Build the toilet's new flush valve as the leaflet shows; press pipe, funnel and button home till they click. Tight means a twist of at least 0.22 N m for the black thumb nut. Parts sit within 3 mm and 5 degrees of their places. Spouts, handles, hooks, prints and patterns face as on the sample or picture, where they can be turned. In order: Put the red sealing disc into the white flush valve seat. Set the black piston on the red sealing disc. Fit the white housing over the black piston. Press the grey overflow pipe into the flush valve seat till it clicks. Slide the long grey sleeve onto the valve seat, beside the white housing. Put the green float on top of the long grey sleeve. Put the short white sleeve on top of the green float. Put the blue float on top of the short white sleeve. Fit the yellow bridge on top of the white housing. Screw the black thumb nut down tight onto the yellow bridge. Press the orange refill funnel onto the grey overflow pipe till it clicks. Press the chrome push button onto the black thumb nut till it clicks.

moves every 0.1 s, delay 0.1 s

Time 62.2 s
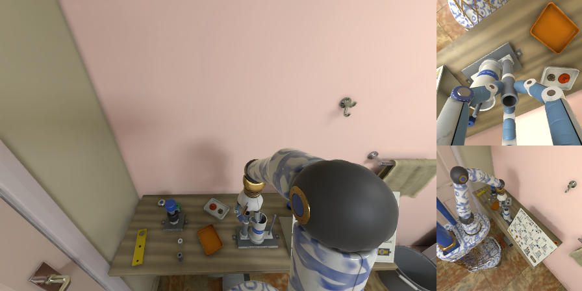C533 R527650350498600504448495585017t500483646i515508646m486508646e533539282

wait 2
R500503500t500518490i477487485m522486485
R500506500t500523487i472484479m528483479
R500508499t500524486i471484478m529483478
R500509499
R500509500i471483478
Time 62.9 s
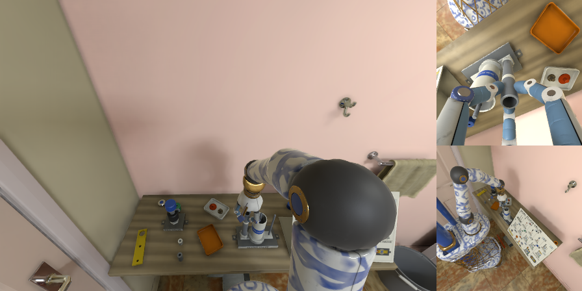C533 R527651351498600505448495585017t500484645i514508645m486508645e533540283

R500508500500500500500
hold
hold
R500502499
R500497499
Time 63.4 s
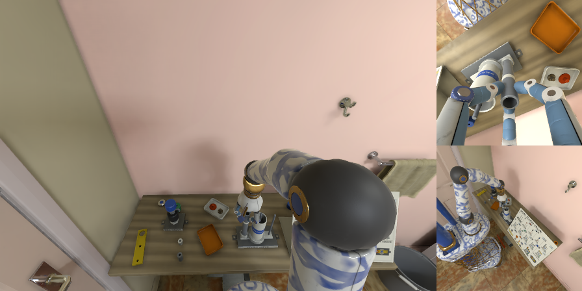C533 R527651351498600505448495585017t500484645i514508645m486508645e533540283

R500497500
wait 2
R500499499t500512494i484491491m516491491
Rt500501500i499500500m501500500
Rt500499500i501500500m499500500
R500500500t500498500i501500500m499500500
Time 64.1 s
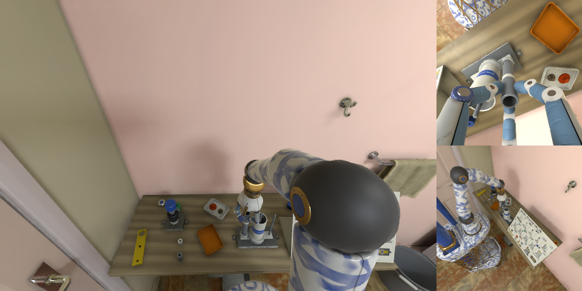C533 R527650350498600505448495585019t500483645i515509646m485509646e533539282

Rt500498499i501500499m499500499
Rt500498499i502501499m499501499
Rt500494501i506504500m494504500
Rm494504500
Rt500495501m495502501
R500498500i502501501
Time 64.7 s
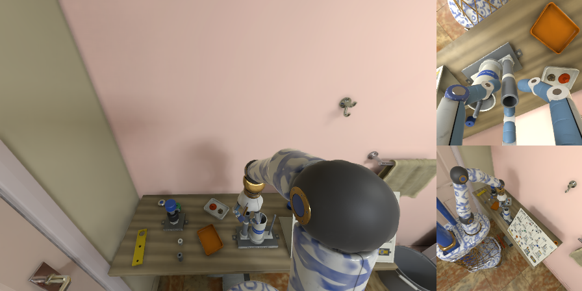C533 R527650350498600505448495585032t500476646i521512646m479513646e533539282

R500491499
R499484499
R494479497500499500500
R487478495500497500500
R476489490499493500500
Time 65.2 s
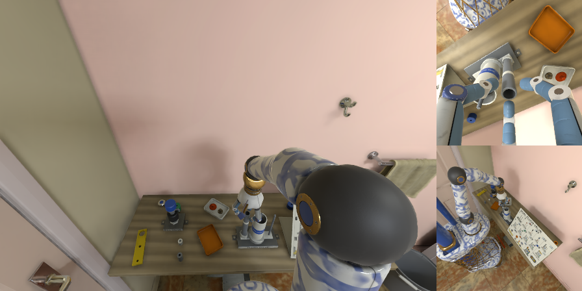C533 R526644350498600505447495585037t500474646i523513647m477513647e533538278

R467504487498490499500
R460516485498488499500
R456522484498487499500t500499501i501500500m500501500
R456525484498486500500
R456526484498487500500t500499500
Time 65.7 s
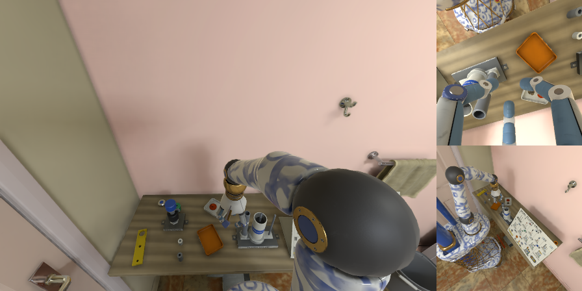C533 R509647343500600502433498574037t500473646i523513647m477513647e530538278

R456526485499490500500
R456525485499493500500
R456525486
R455525486500499501500
R455525486
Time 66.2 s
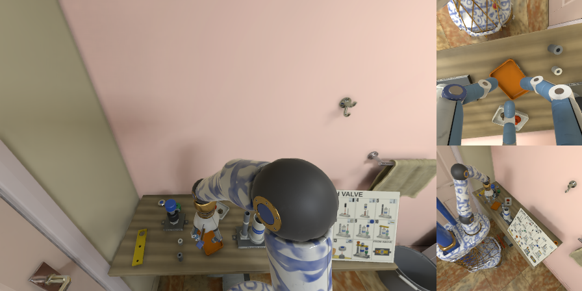C533 R486660335501600500422501563038t500473647i523513647m477514647e520542287

R456524487
R459522489
R465518491
R477515494
R487512496
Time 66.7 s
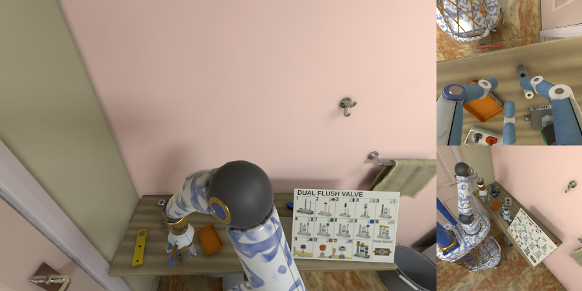C533 R464673328501600500422501562039t500472647i523513647m477514647e506549294

R495507499
R499502500
hold
hold
R497505501
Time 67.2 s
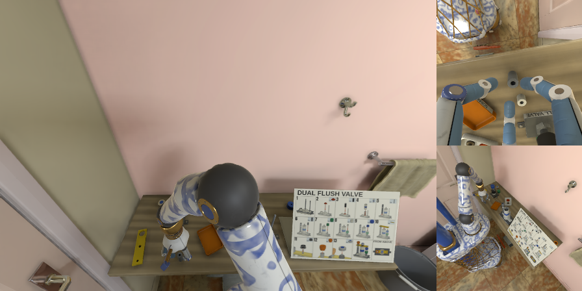C533 R461676327500600500422500562039t500472647i524513647m477514647e503552295

R494510502
R495514502
R499516500
R500513500
R500509500
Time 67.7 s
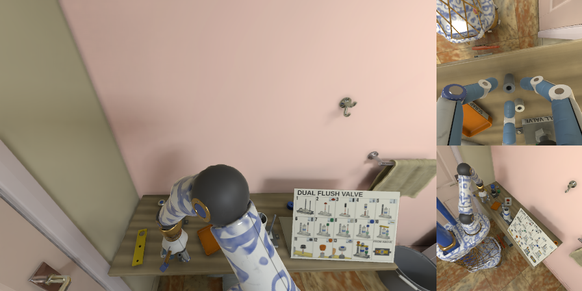C533 R459681328500600500422500562039t500472646i524513647m477514647e499555298

R500504500
hold
hold
Rt500503500i497498500m503498500
Rt500505500i495497500m505497500
Ri495497500
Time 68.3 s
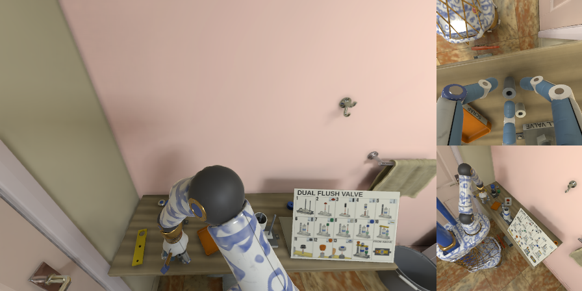C533 R459684328500600500422500562037t500473646i523513647m477514647e498556299

Rt500505500i495497500m505497500
Rt500505500i495497500m505497500
Rt500505500i495497500m505497500
Rt500505500i495497500m505497500
Rt500505500i495497499m505497499
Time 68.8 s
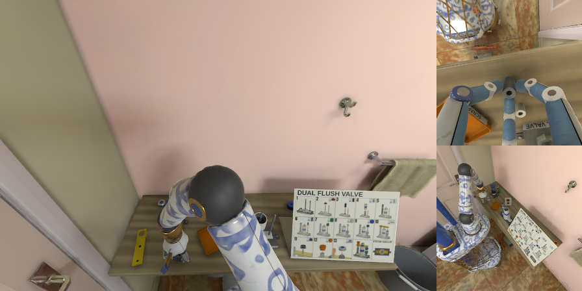C533 R459684328500600500422500562020t500481647i516509647m485509647e498556299

Rt500502499i496498498m504497498
Rt500506496i490494494m510494494
Rt500511493i484491490m516491490
Rt500513494i483491490m517491490
Ri484491491
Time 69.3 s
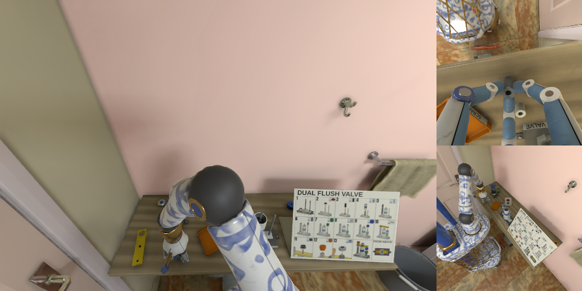C533 R459684328500600500422500562015t500483646i513507646m487507646e498556299

hold
hold
R504492501
R510484502
R524478504
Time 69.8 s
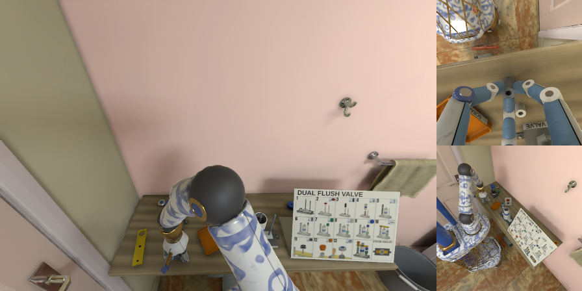C533 R460683328500600500422500562015t500484646i513507646m487507646e499555298

R536476507
R544476508
R547476508
R547474508
R546472508500499499500
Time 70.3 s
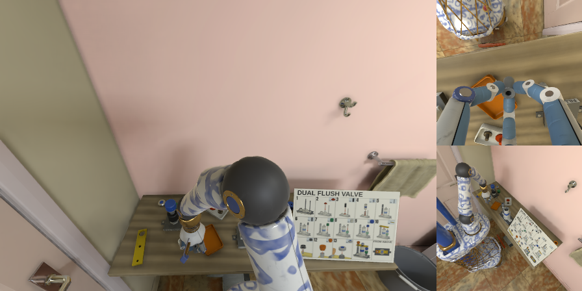C533 R478671331499600500422499562015t500484646i513507646m487507646e514546293

R546471508500496499500
R545471507500492499500
R545470506500489499500
R545469506499487499500i485490491m516492491
R545469506499486499500
